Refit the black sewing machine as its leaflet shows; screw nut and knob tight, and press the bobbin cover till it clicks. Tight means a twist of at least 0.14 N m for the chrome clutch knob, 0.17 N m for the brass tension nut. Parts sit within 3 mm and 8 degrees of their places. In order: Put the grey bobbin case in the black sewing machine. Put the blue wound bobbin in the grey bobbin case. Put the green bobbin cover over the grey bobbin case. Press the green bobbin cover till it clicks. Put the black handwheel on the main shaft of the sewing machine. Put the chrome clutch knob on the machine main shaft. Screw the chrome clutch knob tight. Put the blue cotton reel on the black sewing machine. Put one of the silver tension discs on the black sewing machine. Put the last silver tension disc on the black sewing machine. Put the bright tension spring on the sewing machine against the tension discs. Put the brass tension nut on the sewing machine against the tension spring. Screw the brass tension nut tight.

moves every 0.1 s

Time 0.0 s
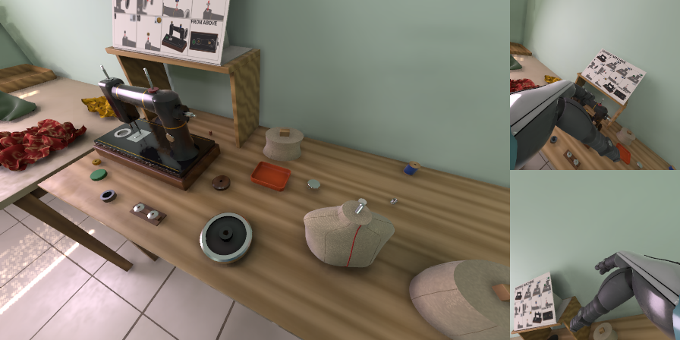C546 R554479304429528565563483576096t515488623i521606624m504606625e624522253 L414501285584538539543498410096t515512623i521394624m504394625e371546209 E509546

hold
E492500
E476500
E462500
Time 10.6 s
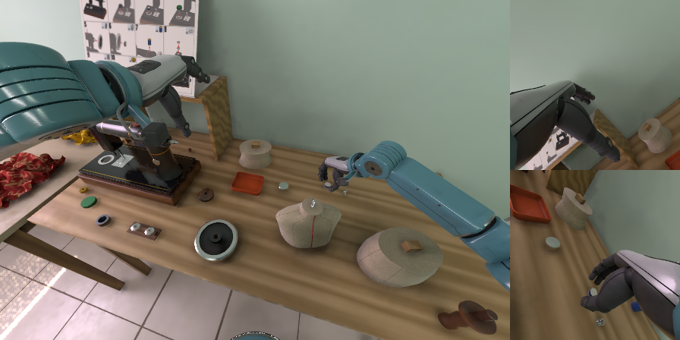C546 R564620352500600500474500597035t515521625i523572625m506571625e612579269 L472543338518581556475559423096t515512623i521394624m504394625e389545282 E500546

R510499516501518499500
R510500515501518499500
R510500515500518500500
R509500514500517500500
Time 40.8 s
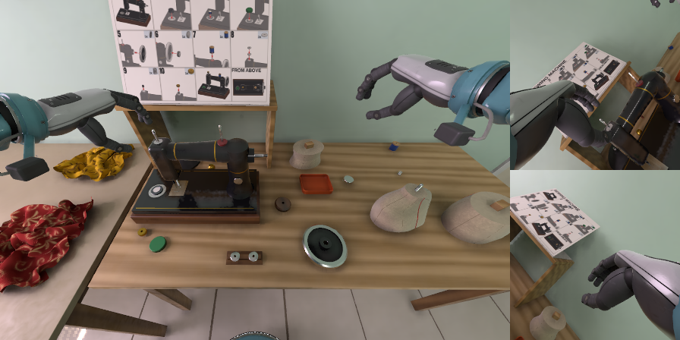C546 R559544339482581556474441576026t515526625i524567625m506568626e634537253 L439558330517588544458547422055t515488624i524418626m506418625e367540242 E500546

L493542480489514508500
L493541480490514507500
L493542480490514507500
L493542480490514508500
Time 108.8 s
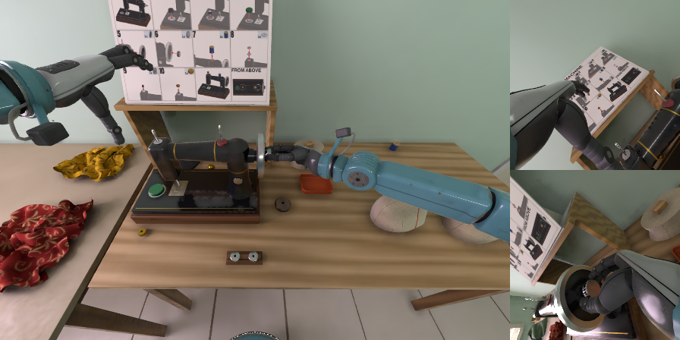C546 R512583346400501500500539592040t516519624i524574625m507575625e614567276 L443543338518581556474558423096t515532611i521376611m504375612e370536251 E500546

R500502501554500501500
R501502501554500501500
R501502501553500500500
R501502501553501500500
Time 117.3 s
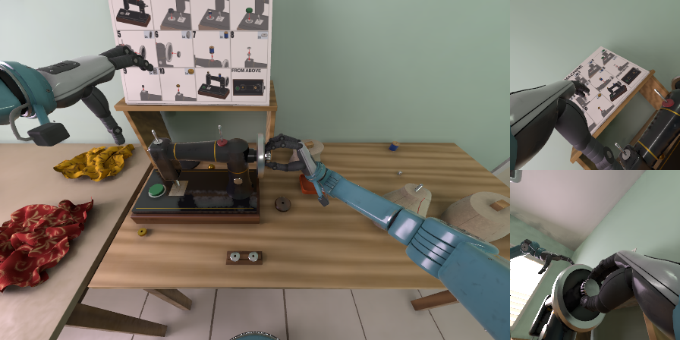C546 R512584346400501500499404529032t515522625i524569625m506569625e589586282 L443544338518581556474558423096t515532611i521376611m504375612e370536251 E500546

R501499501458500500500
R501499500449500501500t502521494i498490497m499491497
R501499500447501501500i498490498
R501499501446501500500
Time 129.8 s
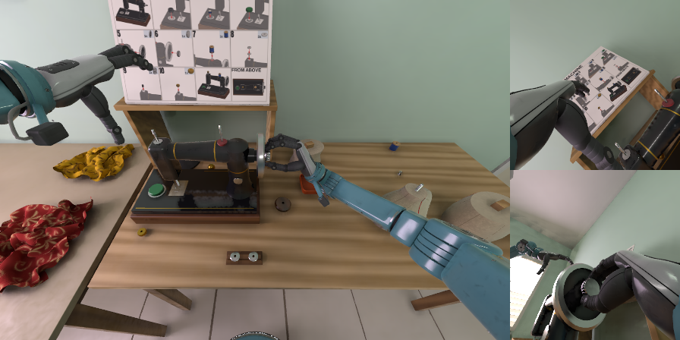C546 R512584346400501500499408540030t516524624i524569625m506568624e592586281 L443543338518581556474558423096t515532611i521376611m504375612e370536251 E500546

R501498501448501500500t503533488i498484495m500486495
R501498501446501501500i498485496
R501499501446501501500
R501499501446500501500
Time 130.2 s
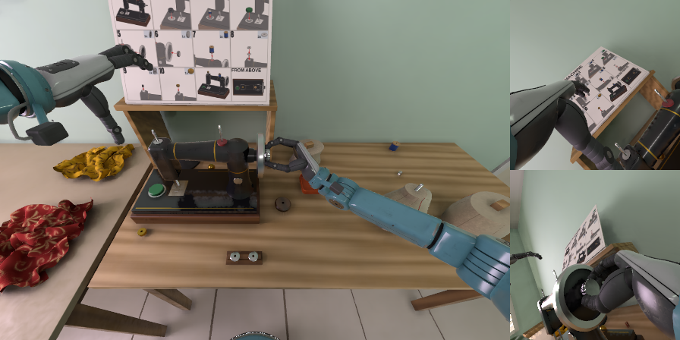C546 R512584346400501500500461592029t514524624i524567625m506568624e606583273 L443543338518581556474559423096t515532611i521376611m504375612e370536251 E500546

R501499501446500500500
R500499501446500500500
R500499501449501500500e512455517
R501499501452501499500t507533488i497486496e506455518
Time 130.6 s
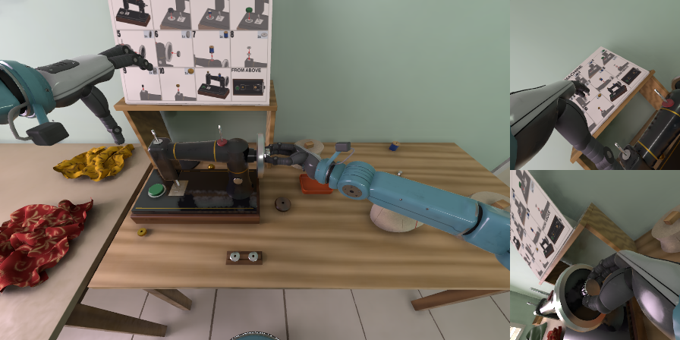C546 R511584346400500500500536593028t512524624i525567625m506568625e613569276 L443543338518581556474559423096t515532611i521376611m504375612e370536251 E500546

R501500502451501499500e499468516
R501500502448500500500
R501500501446500500500
R500499501446500500500
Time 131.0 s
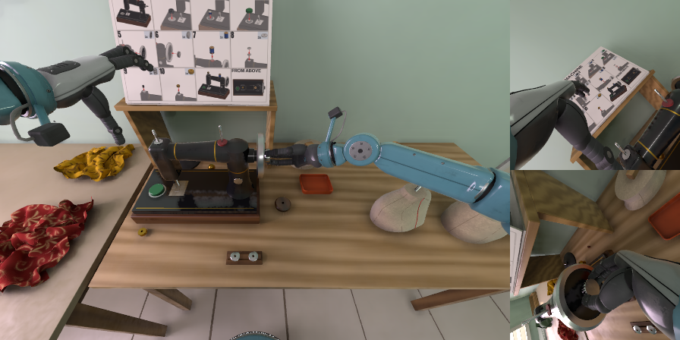C546 R512585346400500500500585553029t514524624i524568625m506568625e611559283 L443544339518581556474558423096t515532611i521376611m504375612e370536251 E500546

R500499501446500500500
R501499501446500500500t507532488
R500499501446500500500
R500499501446500500500t508529490i497486496m500487495
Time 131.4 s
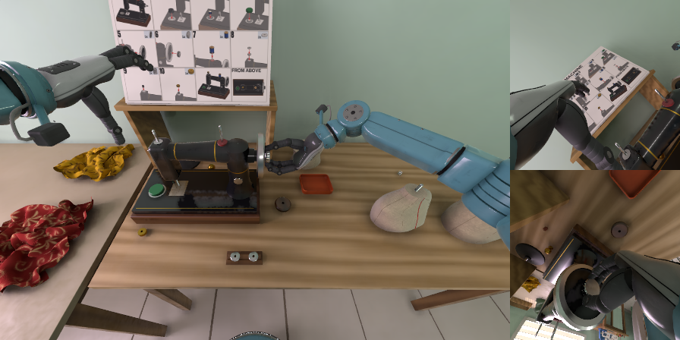C546 R512584346400501500501598478029t513525624i524568625m506569625e599557292 L443544338518581556474558423096t515532611i521376611m504375612e370536251 E500546

R500499500448500500500t509531488i497484495m499485494e455498522
R500499499449500500500t510531489m499483494
R500499500461500500500t513531489
R500500501480500500500t515531489i496481494m500485494
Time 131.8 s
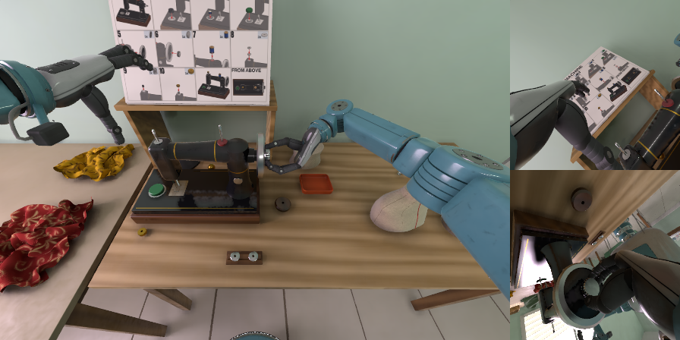C546 R512584346400501500500554416028t511526623i525569625m506569625e580557300 L443543338518581556474558423096t515532611i521376611m504375612e370536251 E500546

hold
hold
R500501501
Rt509523493i498486496m499489496
Rt503508498i499495499m500496499
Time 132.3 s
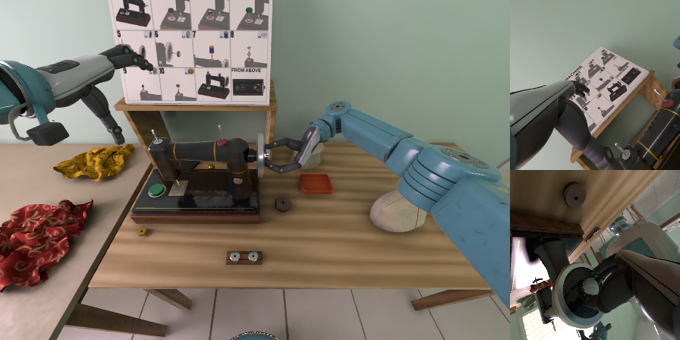C546 R512584346400501500501550413028t513526624i524570625m507569625e578557300 L443543338518581556474559423096t515532611i521376611m504375612e370536251 E500546

R500501501501501500500t500499500i500501500m500501500
R500501501502501500500t500499500i500501500m500501500
R500501501505500500500t501498500i500501500m500501500
R499501501517500500500t501498500i500502500m500501500
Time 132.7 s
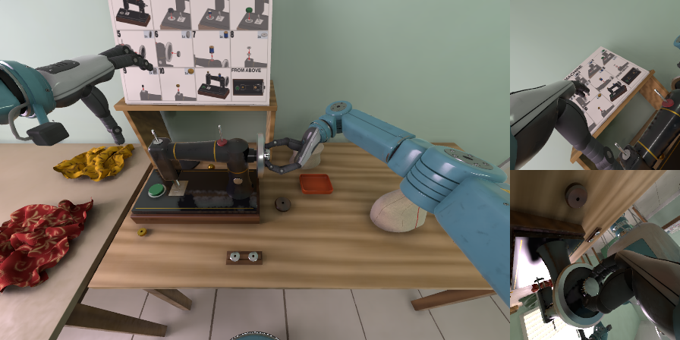C546 R512584346400500500500553415033t512524624i524572626m507571625e579557300 L443543338518581556474558423096t515532611i521376611m504375612e370536251 E500546

R500501501531500500500t501494500i500504500m500505500
R501500500539500500500t501495501i500504500m500505500
R501500500538500500500t501497501i500502500m499504500e537494486
R500500499524500500500i500499500m499500500
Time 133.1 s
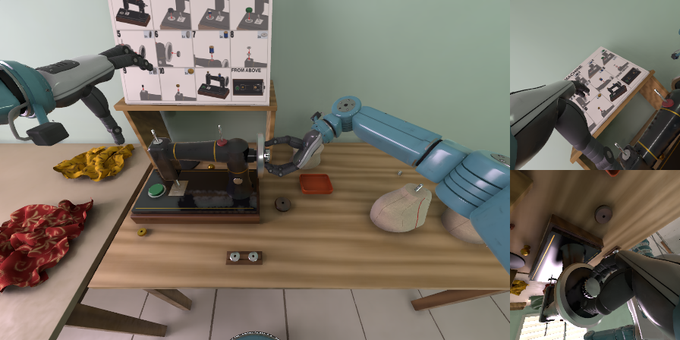C546 R511584346400500500500587450043t514518624i524576626m507576625e594556295 L443543338518581556474558423096t515532611i521376611m504375612e370536251 E500546

R500500499509500500500t501500500
R500500500
Rt501500500
hold
Rt501506500i500493500m500494500
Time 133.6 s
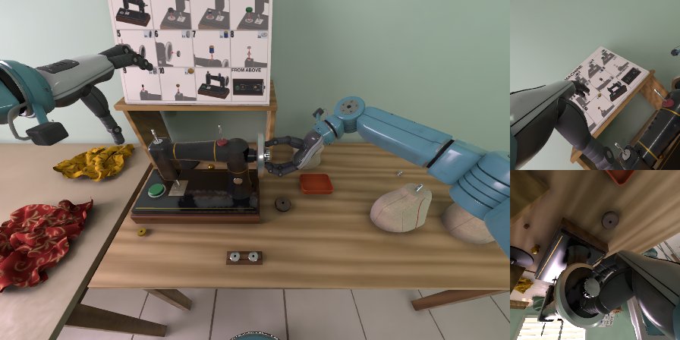C546 R512584346400500500500590457041t515519624i524575626m506575625e596555294 L443543338518581556474558423096t515532611i521376611m504375612e370536251 E500546

R500500500499500499500t500511500i500488500m500489500
Rt500505499i499497499m500498499
R500499501498500500500t501513497i499494498m500496498
Rt503524492i498489496m500491495
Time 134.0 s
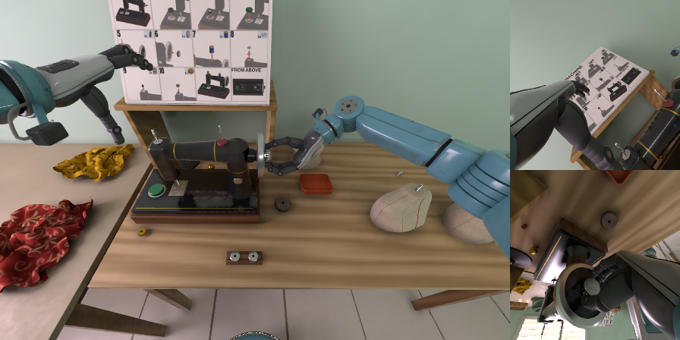C546 R511584346400501500501589455031t515525624i524571625m506571625e596555294 L443543338518581556474558423096t515532611i521376611m504375612e370536251 E500546

R500500500498500500500t502520494m500491497
Rt503521494i498486497m500488497
R501501500498500500500
R501500500490500500500
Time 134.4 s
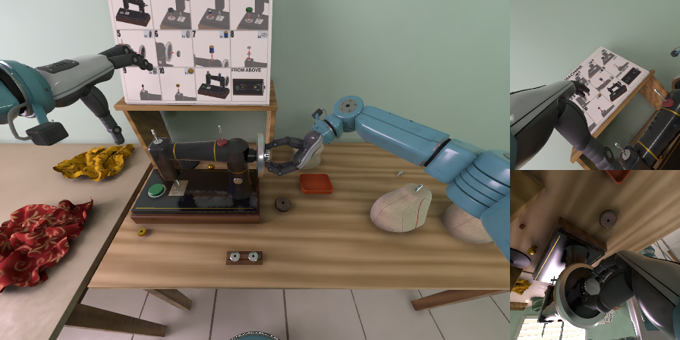C546 R512584346400501500501588452030t514525624i524570626m506570625e595555295 L443543338518581556474559423096t515532611i521376611m504375612e370536251 E500546

R500500500476501500500
R500500500465501500500t504525492i498485496m499487495
R500500500461500501500t508528490i498485495m499485494
R500499500469500501500t511531489i497484495m499483493
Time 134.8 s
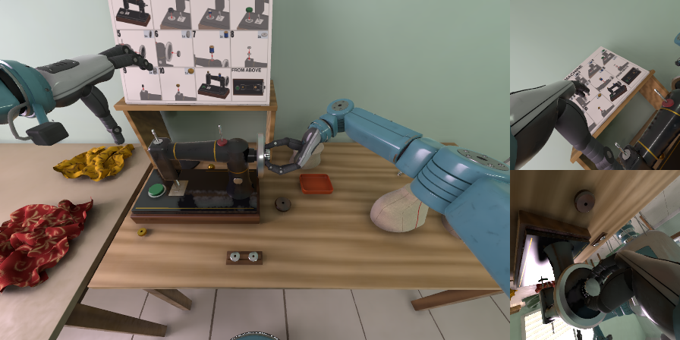C546 R512584346400501500500561421028t509526623i525569625m506570625e583557299 L443543338518581556474558423096t515532611i521376611m504375612e370536251 E500546

R500499500484500501500t512531489
hold
Rt513530489
hold
Rt511524493i497488497m499488496
R500498499500500500500t504508499i499496499m500496499
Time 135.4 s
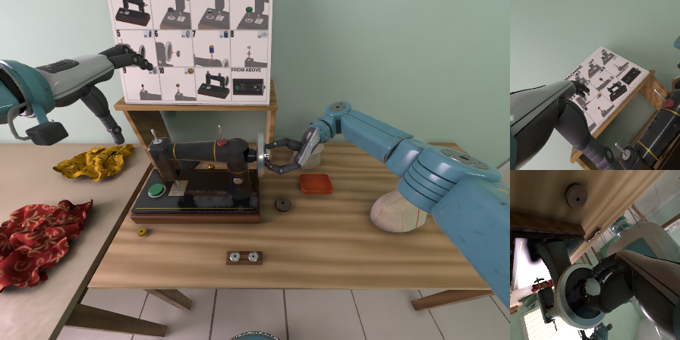C546 R512584346400500500500550414028t510526624i526569625m507570625e578557300 L443543338518581556474558423096t515532611i521376611m504375612e370536251 E500546

Rt499499500i500501500m500501500
R500499499501500500500t499499500m500501500
R500499499504500500500t500498500i499501500m500501500
R500500500519500500500t500498500i499501500m500502500
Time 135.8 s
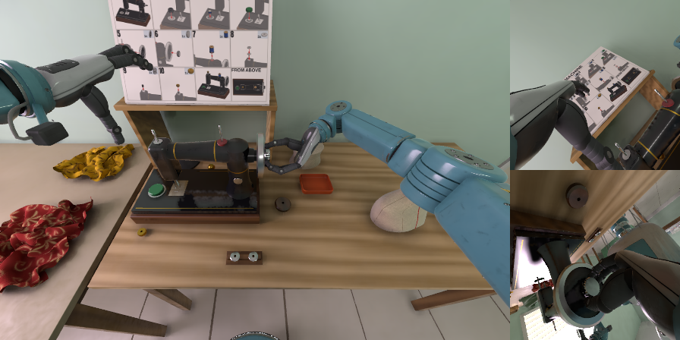C546 R511584346400500500500552415032t509525624i527571625m507572625e580557300 L443543338518581556474558423096t515532611i521376611m504375612e370536251 E500546

R501501501537500500500t501493500i499504500m500505500e540493488
R501501500547500499500t503492500i499507500m500507500
R501501499549500499500t504494501i498505500
R501501500550500500500t504497501i499502500m500501500
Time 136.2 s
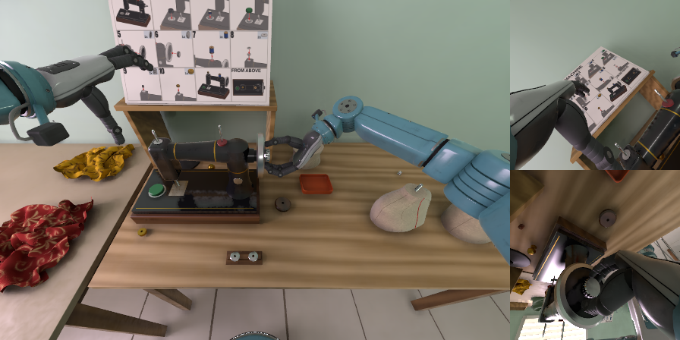C546 R511584346400501500501592460046t512517624i525578626m507579626e597555294 L443544338518581556474559423096t515532611i521376611m504375612e370536251 E500546

R501500500550500500500t503499500
R501500500550500500500m500498500e530503479
R500500500550500500500
R500501500550500500500i499500500
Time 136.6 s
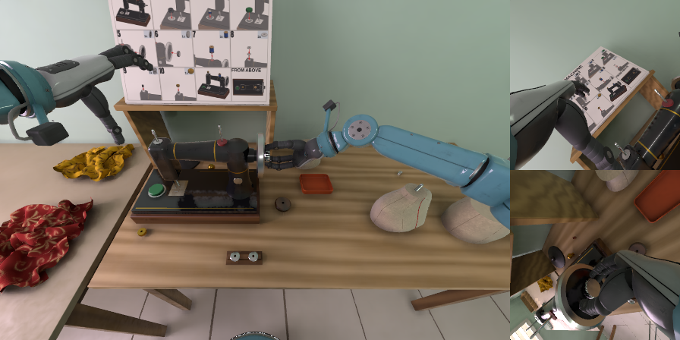C546 R512584346400500500500597523046t515516624i524578626m507578625e609557285 L443543338518581556474558423096t515532611i521376611m504375612e370536251 E500546

R500501500548500500500
R500500499531500500500
R500500499512500500500
hold
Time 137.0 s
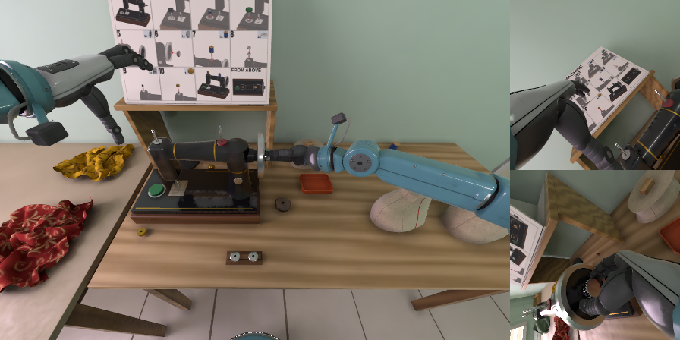C546 R511584346400501500500570571046t515516624i523578625m507577625e613560280 L443543338518581556474558423096t515532611i521376611m504375612e370536251 E500546

hold
hold
Li500500501
Lt500496503i501504504m500502502
Lt502490507i502510509m501508507
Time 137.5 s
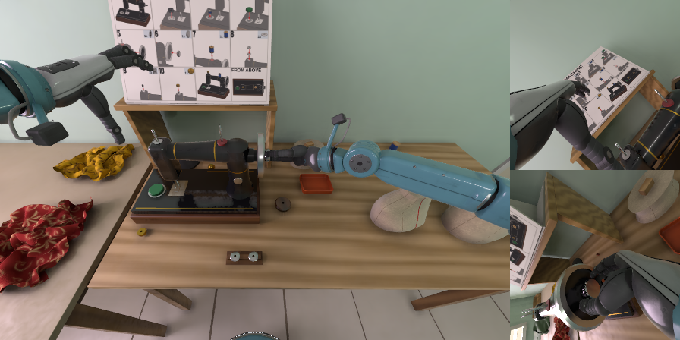C546 R512584346400501500501571571046t515516624i523578625m507577625e613560280 L443543338518581556474558423096t515531612i522376612m504375613e370536251 E500546

Lt501485510i502516511m502512510
Lt499484509m502513509
Lt501490505i501510505m501512507
Lt499494502
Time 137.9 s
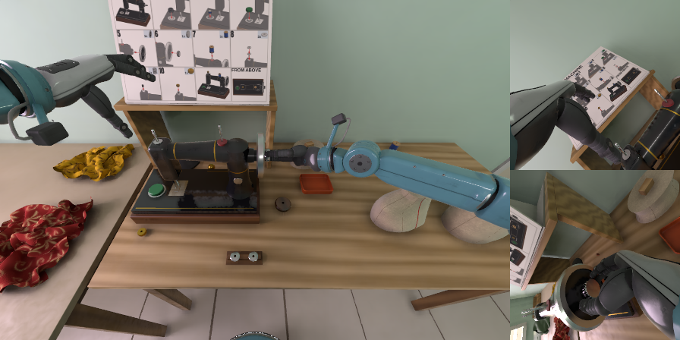C546 R512584346400501500501571571046t515516624i523578625m507577625e613560280 L443543338518581556474558423096t516514622i524391623m506389624e370536251 E500546

hold
Lt499499500
R508499500 L504505497498499501500t500491502i500505502m500506500
R523498499 L513516492494498502500t500486501i500511501m500511499
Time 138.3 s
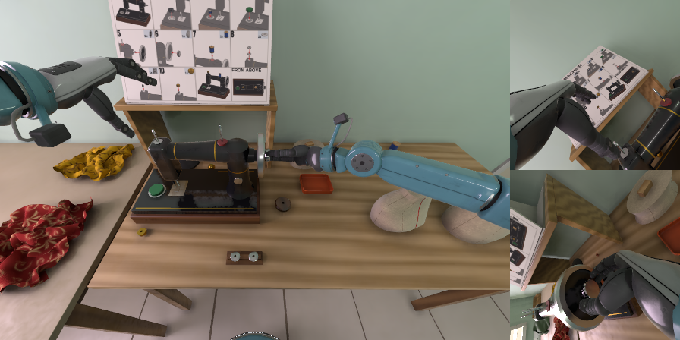C546 R514584346400501500501571571046t515516624i523578625m507577625e614560279 L444545337517582554475557422096t515507624i524397625m506397626e370536252 E500546

R534490496 L523526487490498503500t500484501i500511501m500511500e508496520
R535474492 L528532484487497504500t500489500i500511500m500512500e512495528
R530464489501500499500 L530535482486497505500t500489500i500510500m500513501e515495533
R526464489503499497500 L530537482485497505500t500488500i500511500m500512500e519499537
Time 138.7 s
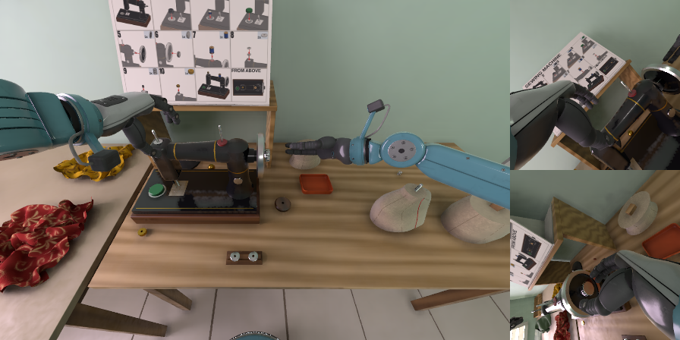C546 R528573343400502501502570572046t515516624i523578625m507577625e622556271 L455559330510592538475540412064t516491625i524412626m506413626e375535262 E500546

R522471493506498494500 L530537482485497505500t500487500i500510500m500512500e522500538
R515480496509497490500 L531537481486497504500t500490500i500511500m500512500
R509488498512497487500 L530537480487497504500t500498500i500511500m500505500
R507490499513497486500 L529537479488497504500t500498500i500506500m501506500
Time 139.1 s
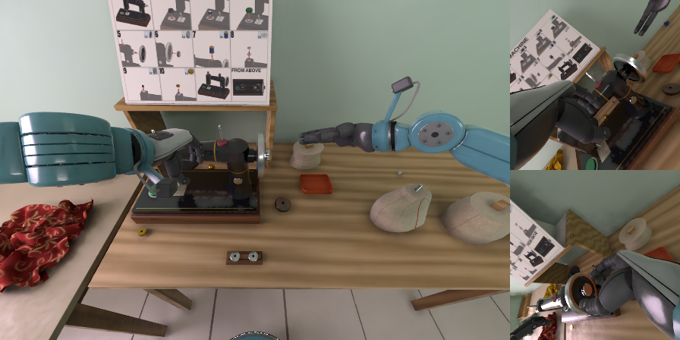C546 R534566341402517498509558581046t515516624i523578625m507577625e626550267 L468575321503598520477520405041t516481625i524426626m506424626e385536278 E500546

R507490499513496486500 L528537477489498504500t500500499m500502499
R508490499513496486500 L528536476490498503500t500491499i499504499m500506499e534511529
R508490499512497486500 L527536475491497503500t500498500i500501500m500501500e536513527
R508489499512497486500 L526536475492497503500t500495499i500504499m500503499e538517524
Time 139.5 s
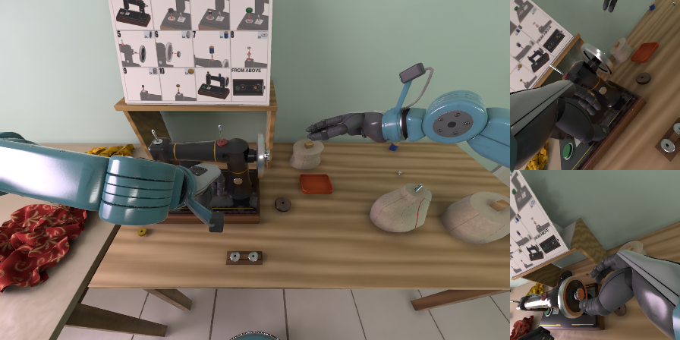C546 R537563341407538499515540590046t515516624i523578625m507577625e627546266 L479591311498600506481506402033t516477624i524428625m506428625e400541291 E500546

R509489499513497486500 L524535472493498502500t500502500i500499500m500499500e535522519
R509490498513497485500 L521534468495499500500e530525514
R509490498513497486500 L516535469497499498500e523528508
R509490498513496486500 L509537475e514530502
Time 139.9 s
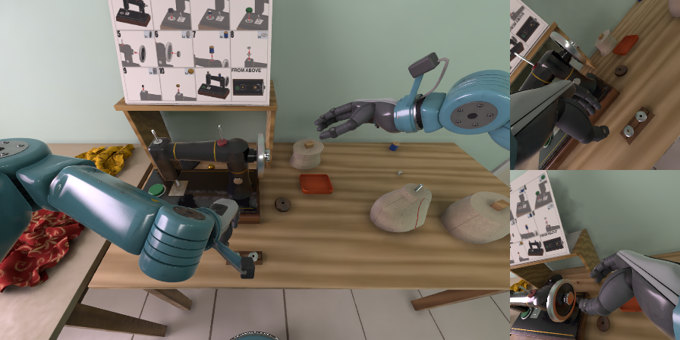C546 R541559340417556503517519597046t515516624i523578625m507577625e628543264 L487605298498600500483499402035t515478624i524428625m506428625e413551297 E500546

R509490499513496486500 L504538484499500498500e506527497
R508490499513497486500 L501537493e501523494
R509491498512497486500 L500529498e499516495
R509490498512497486500 L500515500
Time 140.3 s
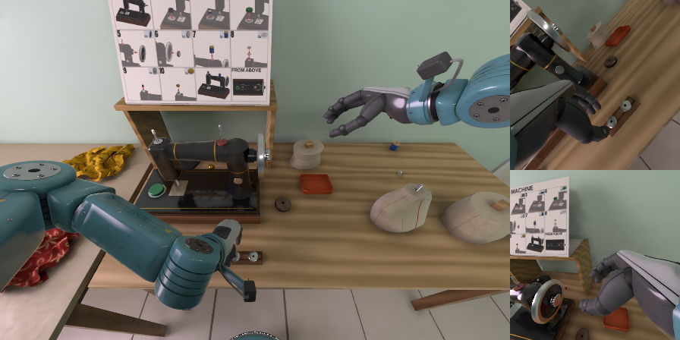C546 R546555340430570511514497599046t515516624i523578625m507577625e630540262 L488619295500600499482499402035t515478624i524428625m506428625e415561295 E500546

R509490498513497485500 L500504500
R509491498513497485500
R509491498513497486500
R509491498513497486500
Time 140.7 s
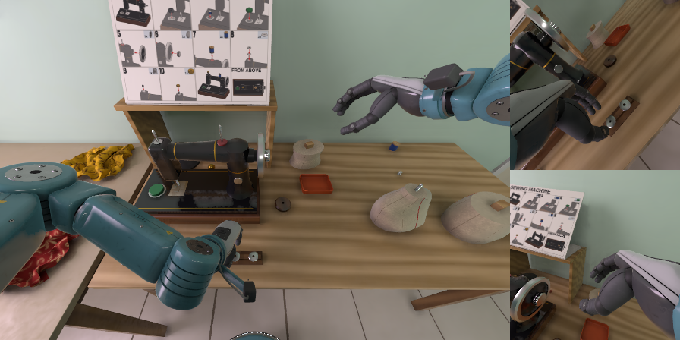C546 R550552340443579522508479597046t515516624i523578625m507577625e631539260 L487619295500600499482499402035t515478624i524428625m506428625e415562295 E500546

R508491497512497486500
R508492497512497486500
R509492498513497486500
R509492498513496486500
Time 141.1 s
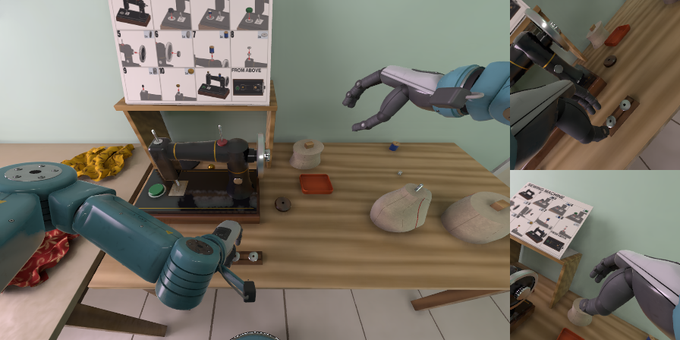C546 R555548339461584537495458591046t515516624i523578625m507577625e632538258 L487619295500600499482499402035t515478624i524428625m506428625e414562295 E500546

R509491498512496486500e503496492
R509492497512497485500e503494491
R509492497513497485500e503498491
R508492497513497486500e503500491
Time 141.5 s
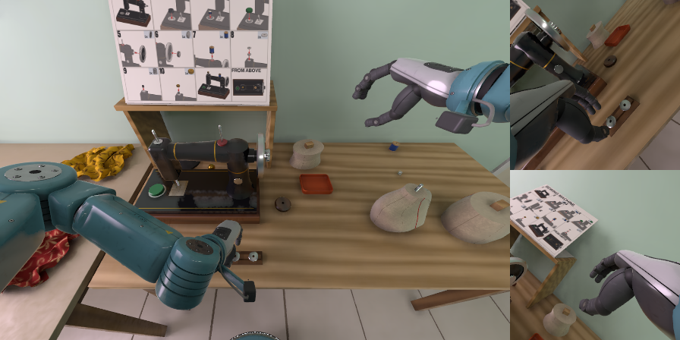C546 R559545338477583551481445581046t515516624i523578625m507577625e633536254 L487619295500600499482499402035t515478624i524428625m506428625e414561295 E500546

R507495499510497489500
R504497499505498494500
hold
hold
hold
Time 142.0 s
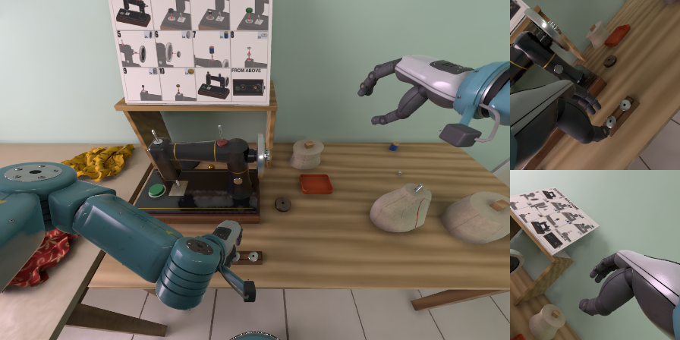C546 R561544338482581556474441577046t515516624i523578625m507577625e634537252 L487619295500600499482499402035t515478624i524428625m506428625e414562295 E500546

L501510501
L502519502
L502521502
L501517501
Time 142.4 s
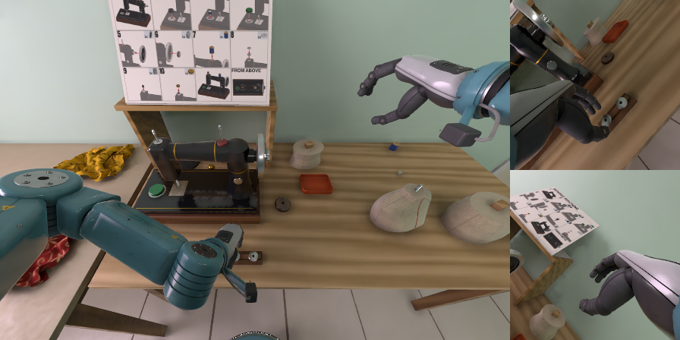C546 R561544338482581556474441577046t515516624i523578625m507577625e634537252 L488625296500600499482499402035t515478624i524428625m506428625e415565294 E500546

L500516500
L500514500
L500509500
hold
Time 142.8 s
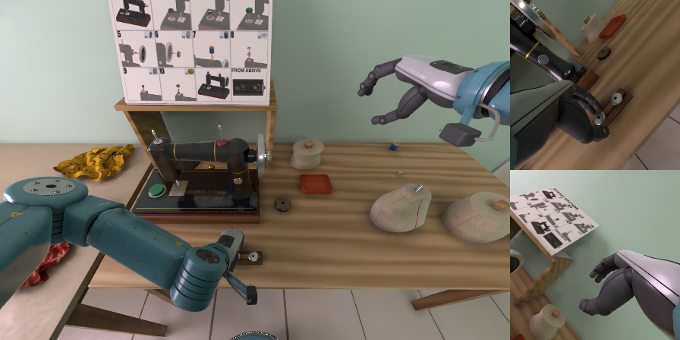C546 R561544338482581556474441577046t515516624i523578625m507577625e634537252 L488631296500600499482499402035t515478624i524428625m506428625e415568293 E500546

hold
hold
Lt500496500i500505500m500504500
hold
Li500505500m500504500
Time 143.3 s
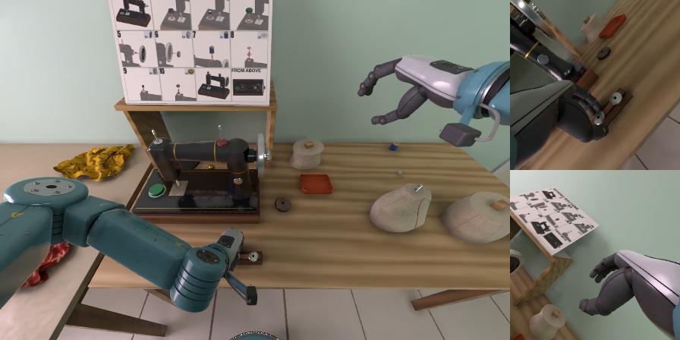C546 R561544338482581556474441577046t515516624i523578625m507577625e634537252 L488631296500600499482499402029t516475624i524431625m506431625e415568293 E500546

Lt500497500i501500500m500504500
Li500499500m500504500
Lt499497500
Lt499500500i500501500m500499500
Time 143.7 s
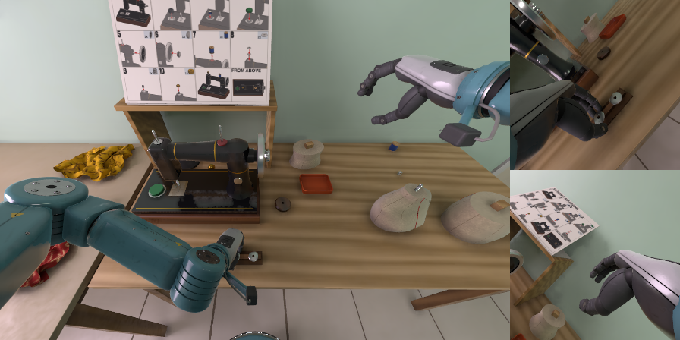C546 R561544338482581556474441577046t515516624i523578625m507577625e634537252 L488631296500600499482499402024t515472624i524431625m506435625e415568293 E500546

Lt500498500i500503500m500501500
Lt501494499i500505499m500503499
Li499505499
Lt500494499m500503499
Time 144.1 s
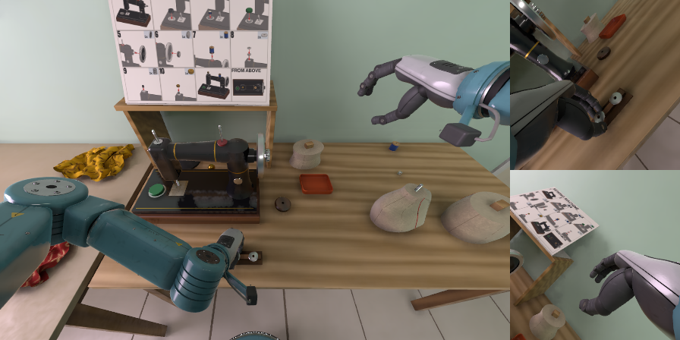C546 R561544338482581556474441577046t515516624i523578625m507577625e634537252 L488631296500600499482499402019t515470624i524435625m506436624e415568293 E500546

hold
Li500504500m500503500
hold
Li500504499m500504499
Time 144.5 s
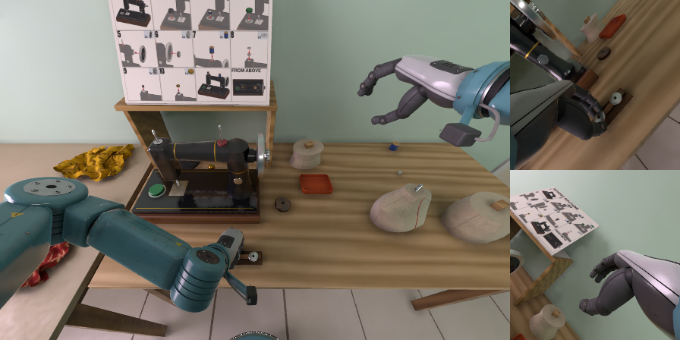C546 R561544338482581556474441577046t515516624i523578625m507577625e634537252 L488631296500600499482499402018t515470624i524435626m506437625e415568293 E500546

Lt501494499
Lt501496499m500502499
L500498500t500497500i500502500m500501500
L500486500t500497499e501490505
